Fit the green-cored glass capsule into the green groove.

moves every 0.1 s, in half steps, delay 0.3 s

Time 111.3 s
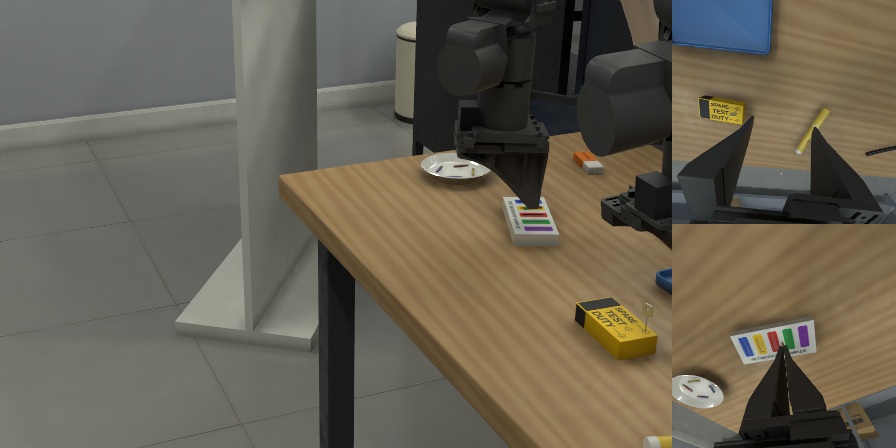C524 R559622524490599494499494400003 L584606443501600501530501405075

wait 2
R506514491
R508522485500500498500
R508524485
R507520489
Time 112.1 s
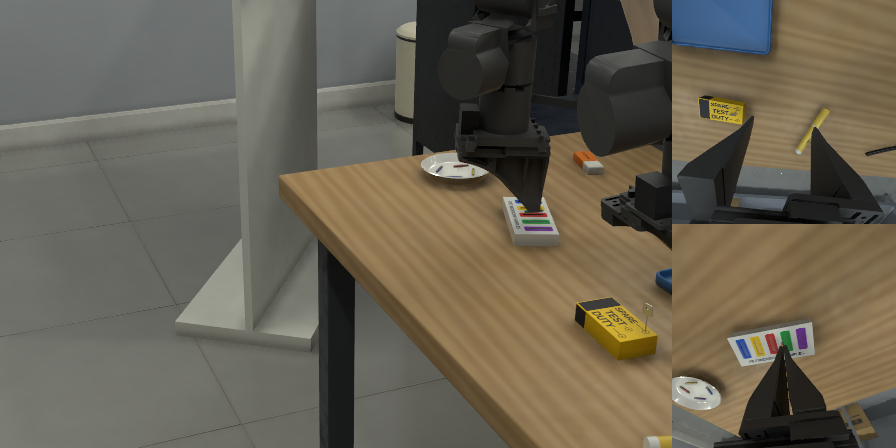C524 R560623523490599494499494400003 L583606443501600501530501405075

hold
hold
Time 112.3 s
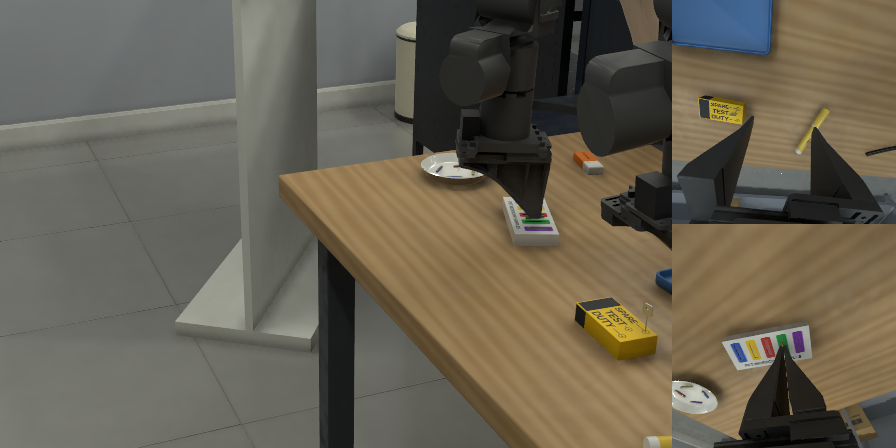C524 R560624522490599493499493400003 L584606443501600501530501405075

hold
hold
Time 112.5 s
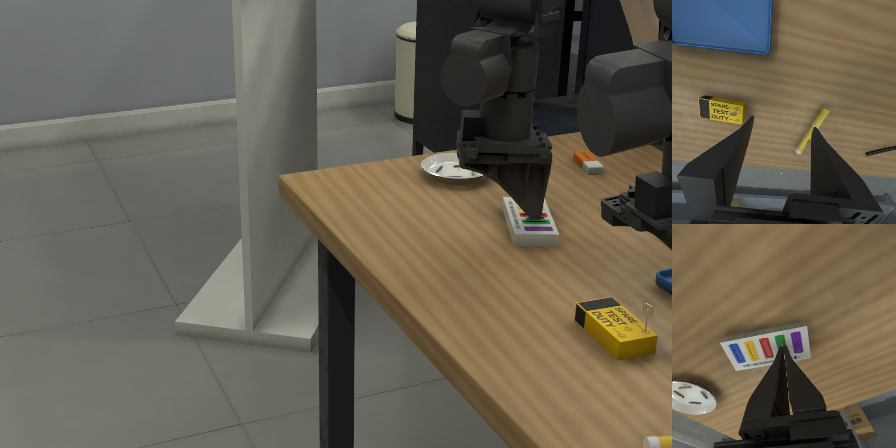C524 R560624522490599493499493400003 L583606443501600501530501405075

hold
R503506497500500498507
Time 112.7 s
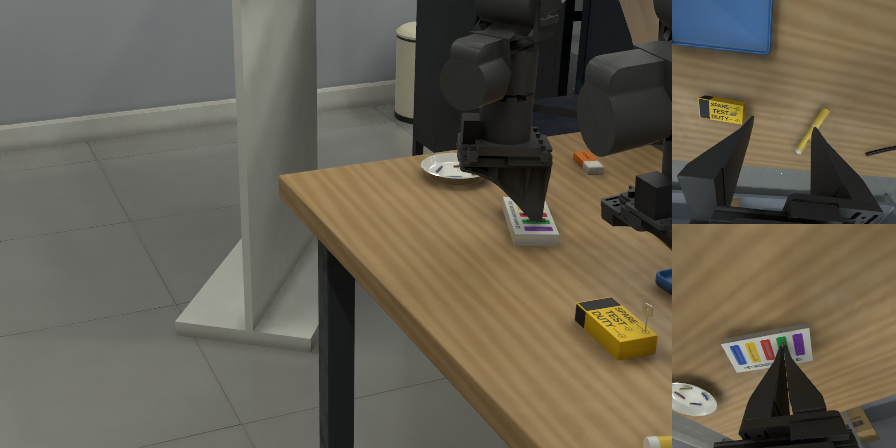C524 R560625522491599494499494400003 L583606443501600501530501405075

hold
hold
hold
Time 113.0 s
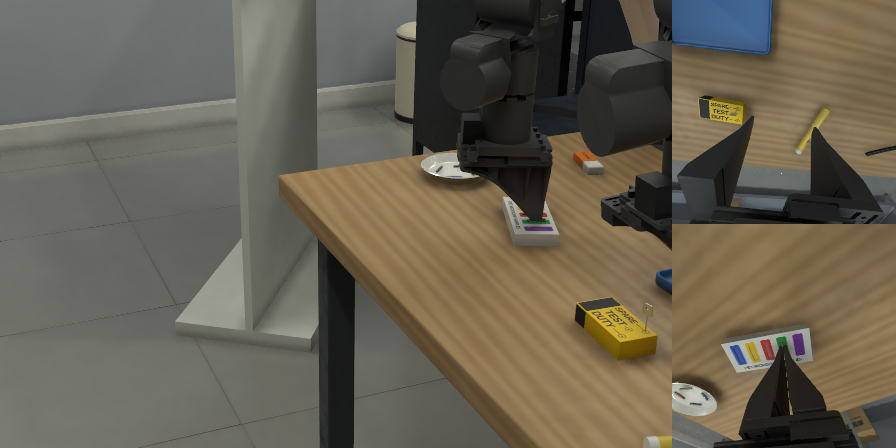C524 R560625522491599494499494400005 L583606443501600501530501405075

R503494497
R503474495498500500500
